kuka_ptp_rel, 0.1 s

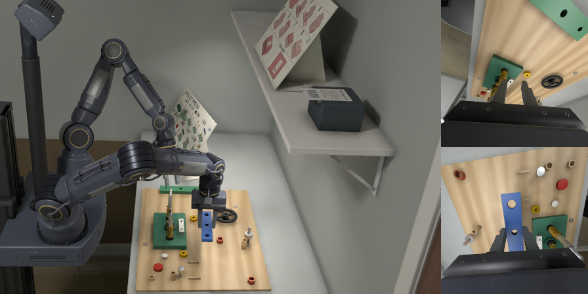R joints 11 47 33 86 -48 67 -47, 527 -139 131, 0 0 -100, -100 5 0, 35. L joints 18 25 28 121 -17 28 -48, 415 107 139, 17 -41 -90, 92 39 0, 30. Torso joints 521. Base. Camera 354 -1588 1190, 12 88 -47, 99 -9 8

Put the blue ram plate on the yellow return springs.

R: PTP_REL {A1 -1.67, A2 -1.78, A3 0.72, A4 2.21, A5 0.96, A6 0.40, A7 2.38}
R: GRIP(24.8)
L: PTP_REL {A1 -1.02, A2 -0.64, A3 -2.25, A4 -0.36, A5 -0.83, A6 0.44, A7 3.12}
L: GRIP(54.8)
